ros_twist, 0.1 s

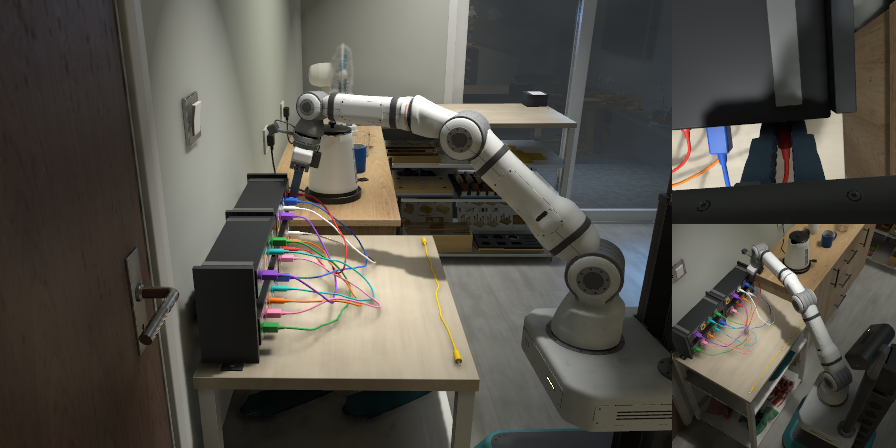R 716 -302 154, 25 -1 -97, -5 -100 0, 11. Base. Camera 637 1154 624, -2 -93 -36, -100 2 -1

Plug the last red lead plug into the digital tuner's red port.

twist: {linear: {x: 0.000, y: 0.000, z: 0.000}, angular: {x: 0.00, y: 0.00, z: 0.00}}
gripper: {position: 0.022}
cmd_vel: {linear: {x: 0.000, y: 0.000}, angular: {z: 0.00}}
